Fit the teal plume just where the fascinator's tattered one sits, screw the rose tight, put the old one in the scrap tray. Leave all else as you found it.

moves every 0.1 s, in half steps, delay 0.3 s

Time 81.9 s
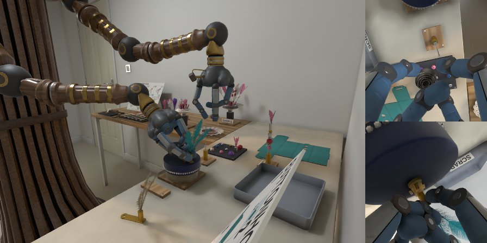C514 R505564394563565457561425476000t500517653i512500679m500476611r485500680e357503418 L531540431500600500401500514000t500535679i524498681m500524633r476500682e442473486

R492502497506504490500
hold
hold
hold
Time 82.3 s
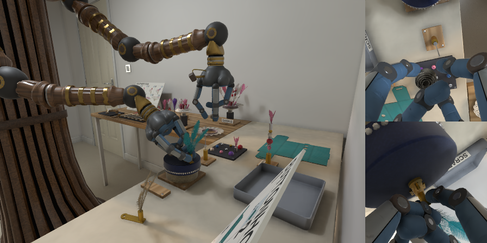C514 R505564393567563460556422473000t500517653i512500679m500476611r485500680e354505418 L531540431500600500401500514000t500535679i524498681m500524633r476500682e442473486

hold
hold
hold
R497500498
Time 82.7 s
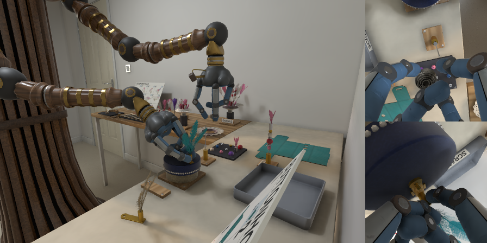C514 R504565393568561460554421471000t500516653i512500679m500476612r485500680e353506418 L531540431500600500401500514000t500535679i524498681m500524633r476500682e442473486

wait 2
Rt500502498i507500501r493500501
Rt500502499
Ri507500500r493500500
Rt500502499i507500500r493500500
